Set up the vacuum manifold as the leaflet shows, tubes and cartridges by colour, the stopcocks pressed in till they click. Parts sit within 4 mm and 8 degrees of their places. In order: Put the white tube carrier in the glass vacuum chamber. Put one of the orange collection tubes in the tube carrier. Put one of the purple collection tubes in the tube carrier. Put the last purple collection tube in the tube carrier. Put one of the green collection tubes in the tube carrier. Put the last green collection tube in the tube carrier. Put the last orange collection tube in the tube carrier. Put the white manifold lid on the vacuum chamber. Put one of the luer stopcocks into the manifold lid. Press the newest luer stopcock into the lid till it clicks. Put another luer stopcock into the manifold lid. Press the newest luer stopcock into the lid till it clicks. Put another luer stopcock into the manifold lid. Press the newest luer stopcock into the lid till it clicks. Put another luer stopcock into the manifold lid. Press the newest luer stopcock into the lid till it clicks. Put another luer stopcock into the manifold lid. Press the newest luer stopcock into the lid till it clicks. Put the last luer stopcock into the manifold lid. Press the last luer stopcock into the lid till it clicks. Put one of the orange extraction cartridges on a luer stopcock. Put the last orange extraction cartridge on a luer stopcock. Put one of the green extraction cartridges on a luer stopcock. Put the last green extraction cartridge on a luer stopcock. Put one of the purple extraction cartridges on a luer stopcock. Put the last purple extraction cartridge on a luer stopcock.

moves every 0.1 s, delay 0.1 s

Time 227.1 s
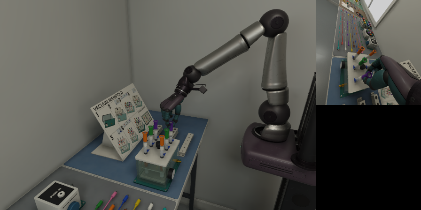C523 R512603447497600497416496446002t515534624i516557625m506545563r490542556l478542551e607503456

hold
hold
R502503500
R502506500
R502509500
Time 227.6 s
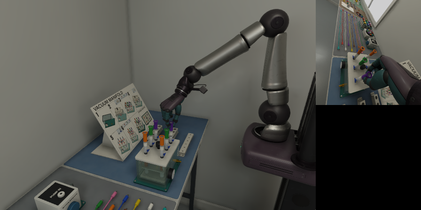C523 R512603447497600497416496446002t515535624i516558625m506545563r490542556l478542551e607503456

R502512500
R502512501
R502512501
hold
hold
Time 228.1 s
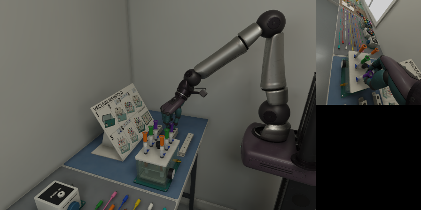C523 R512607447497600497416496446002t514535624i516558625m506545563r490542556l478542551e605503458

hold
hold
hold
Rt503515495i503485494
R501500500t500501500i500499500
Rt500498500i500502500
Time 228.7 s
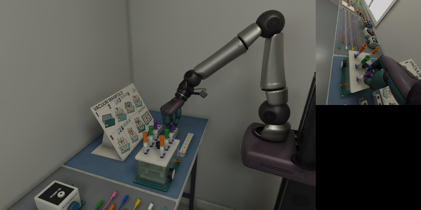C523 R512608447497600497416496446002t514535624i516558625m506545562r490542556l478542551e605503458

Rt500496500i499503500
Rt501490500i499510500m500500502r500499502l500499501
R502499500t501487500i499514499m500497504r500498506l501498504
R502493500t501491500i499510499m500498508r500500505l500499503
R502485501i500504500m500500506r500499503l501498505
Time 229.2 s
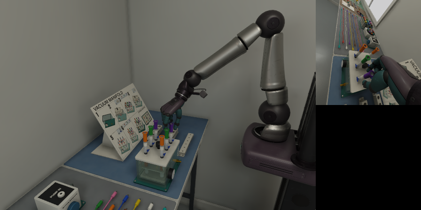C523 R512608447497600497416496446019t514523624i515571625m506544565r490540560l478541553e604503458

R501474502m500500506r500500502l500500503
R502466503m500500504r500500502l500500503
R504466511m500500502r500500502l500500502
R509473520m500500502r500500502
R518485531r500500502
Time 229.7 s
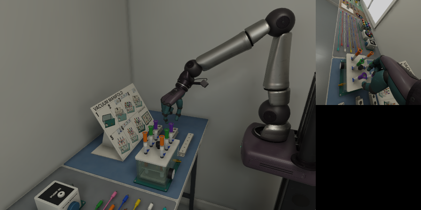C523 R513596449496600497416496446022t514521624i515573625m506543573r490541563l478540558e610502453

R526494537r500500502l500500501
R532501536
R533505529r500500501
R527507519l501499501
R518508511
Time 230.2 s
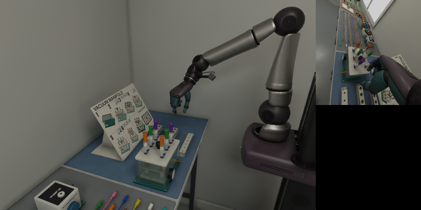C523 R524595463496600497416495446022t514521624i515572625m506543574r490541565l478540559e616501449

R510506505
hold
hold
hold
hold
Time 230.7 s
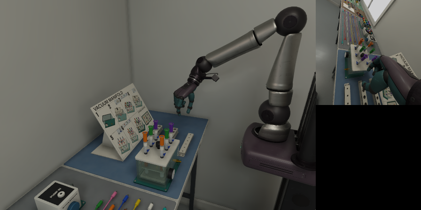C523 R528597465497600497416496446022t514521624i515572625m506543574r490541566l479539560e617501448

hold
hold
hold
hold
hold
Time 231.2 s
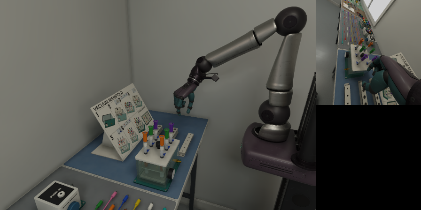C523 R528597465497600497416496446022t514521624i515572625m506543574r490541566l479539560e617501448

done
